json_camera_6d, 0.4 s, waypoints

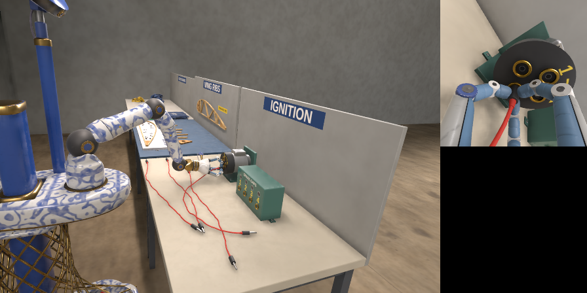R 12 123 1472, 90 12 42, 43 -20 -88, 11, tips 0 -12 131, 13 8 131, -11 7 131. Base. Camera 625, 7 -95 -30
{"arm": {"position": [0.012, 0.123, 1.472], "rotation": [0.025, -0.971, 0.236, 0.433, -0.202, -0.878], "gripper": 0.011, "thumb": [0.000, -0.012, 0.131], "index": [0.013, 0.008, 0.131], "middle": [-0.011, 0.007, 0.131]}, "base": [0.000, 0.000, 0.000]}

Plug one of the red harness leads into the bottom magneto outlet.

{"arm": {"position": [0.019, 0.124, 1.475], "rotation": [0.026, -0.971, 0.237, 0.435, -0.202, -0.878], "gripper": 0.000, "thumb": [0.000, -0.007, 0.127], "index": [0.005, 0.003, 0.124], "middle": [-0.002, 0.002, 0.124]}, "base": [0.000, 0.000, 0.000]}
